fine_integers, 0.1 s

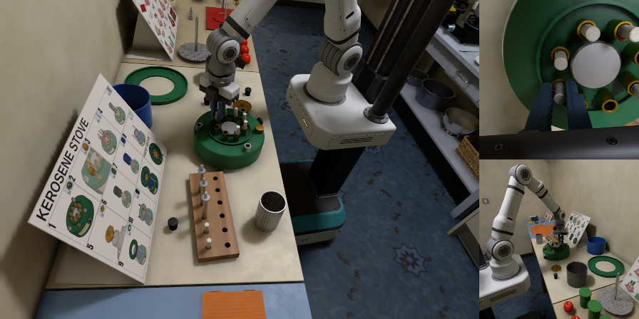R 501 129 113, 0 0 -100, -67 74 0, 13. Base. Camera 683 846 722, -25 -63 -73, -96 23 13
50110,12879,11318,11268,-29322,-61,1344,0,0,0

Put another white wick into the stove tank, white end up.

50109,12874,11306,11267,-29322,-60,2195,0,-1,0
